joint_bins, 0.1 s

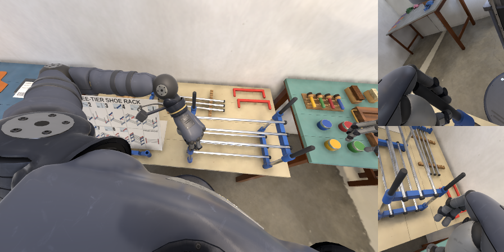R joints 44 79 -41 95 113 -73 -57, 470 -400 342, 0 0 -100, 42 91 0, 36, tips 15 21 124, 24 72 126, 6 72 125, -10 40 66, -21 39 60. L joints 52 59 -73 135 99 -60 -50, 260 92 272, -7 -13 -99, 41 90 -14, 7, tips 15 -34 124, 24 -55 125, 6 -57 125, -10 -43 56, -22 -42 51. Torso joints 759. Base. Head 25 63. Camera 107 26 750, 41 19 -89, 42 -91 0

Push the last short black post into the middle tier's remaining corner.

128 128 128 128 128 128 128 95 128 128 128 128 128 128 128 128 128 128 128 128 128 128 128 126 128 127 127 127 129 126 0 128 128 128 128 128 128 128 128 128 128 128 128 128 128 128 128 128 128 128 128 128
